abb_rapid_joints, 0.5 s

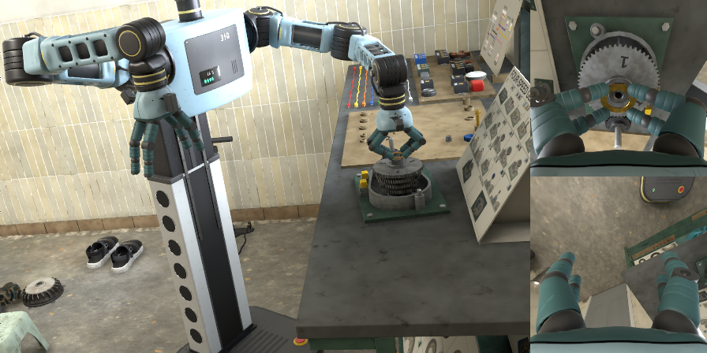R joints 7 108 2 106 -70 94 106, 388 -439 314, 0 0 -100, 0 100 0, 112, tips 19 -66 131, 19 66 131, -19 66 131, -19 -66 131. L joints 76 19 -82 66 -103 87 -97, 566 101 115, 0 0 -100, -80 -60 0, 19, tips 19 17 108, 19 -18 109, -19 -19 109, -19 18 109. Torso joints 779. Base. Camera 1254 -1115 677, -63 68 -37, 76 62 -16
T_ROB_R: MoveAbsJ [7.4,108.2,1.8,106.3,-70.0,93.7,106.1], vmax, fine, tool0;
T_ROB_R: g_MoveTo 111.7;
T_ROB_R: Set_thumb [18.6,-65.9,131.2];
T_ROB_R: Set_index [18.6,65.7,131.2];
T_ROB_R: Set_middle [-18.6,65.7,131.2];
T_ROB_R: Set_ring [-18.6,-65.7,131.2];
T_ROB_L: MoveAbsJ [76.2,19.4,-82.4,65.6,-103.1,86.9,-97.3], vmax, fine, tool0;
T_ROB_L: g_MoveTo 19.2;
T_ROB_L: Set_thumb [18.6,17.3,108.4];
T_ROB_L: Set_index [18.6,-18.1,109.1];
T_ROB_L: Set_middle [-18.6,-18.8,109.1];
T_ROB_L: Set_ring [-18.6,18.3,108.9];
Set_torso [779.0];
Set_base [0.0,0.0,0.0];

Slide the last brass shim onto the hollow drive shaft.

T_ROB_L: MoveAbsJ [75.1,18.7,-83.0,64.3,-103.7,85.4,-97.7], vmax, fine, tool0;
T_ROB_L: g_MoveTo 4.6;
T_ROB_L: Set_thumb [18.6,13.6,106.3];
T_ROB_L: Set_index [18.6,-12.5,106.0];
T_ROB_L: Set_middle [-18.6,-13.3,106.1];
T_ROB_L: Set_ring [-18.6,12.8,105.9];
